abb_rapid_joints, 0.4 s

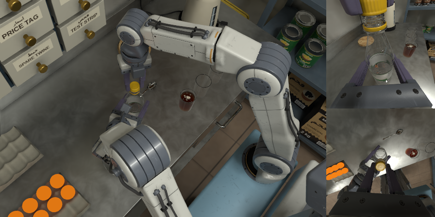R joints -17 21 82 0 77 -134, 703 -54 1148, 0 0 -100, -48 -88 0, 30. L joints -9 33 126 112 55 21, 710 -71 1022, 36 -83 -42, -92 -40 0, 61. Torso joints 731. Camera 365 294 1929, 26 -39 -88, -74 -67 8
T_ROB_R: MoveAbsJ [-17.2,21.2,82.4,0.0,76.6,-133.8], vmax, fine, tool0;
T_ROB_R: g_MoveTo 30.5;
T_ROB_L: MoveAbsJ [-9.0,33.4,125.9,111.7,55.4,21.2], vmax, fine, tool0;
T_ROB_L: g_MoveTo 61.0;
Set_torso [730.9];

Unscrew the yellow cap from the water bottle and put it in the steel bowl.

T_ROB_R: MoveAbsJ [-20.6,10.6,92.3,-0.3,74.3,-138.8], vmax, fine, tool0;
T_ROB_R: g_MoveTo 20.5;
T_ROB_L: MoveAbsJ [-8.7,34.7,122.4,114.3,53.1,23.1], vmax, fine, tool0;
T_ROB_L: g_MoveTo 51.1;
